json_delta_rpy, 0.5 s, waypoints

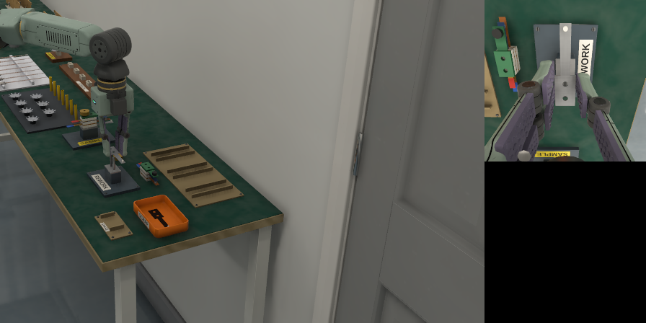R 644 -92 102, 0 0 -100, -100 8 0, 21. Camera -10 -1458 867, 53 71 -47, 82 -58 6

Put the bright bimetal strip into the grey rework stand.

{"arm": {"position": {"x": 0.0, "y": 0.1, "z": -3.1}, "grip": 0.11}}
